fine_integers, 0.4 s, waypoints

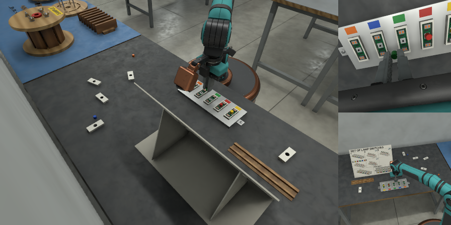R 516 414 73, 0 0 -100, -16 99 0, 11. Base. Camera 986 883 636, -35 -57 -74, -84 54 -1
51606,41368,7320,-2470,31276,-32,1129,0,0,0

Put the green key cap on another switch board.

50689,43278,4810,-2460,31320,51,818,-3,0,2
